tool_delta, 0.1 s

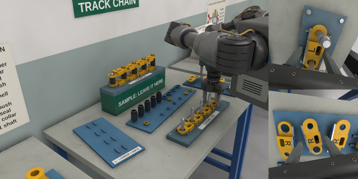R 455 601 1476, 0 100 0, 93 0 -36, 62. L 385 620 1141, 0 100 0, 76 0 -65, 62. Base. Camera 667, -2 42 91, 100 4 0

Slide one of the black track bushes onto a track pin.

R500500500 L498497450500500500500 B500500500
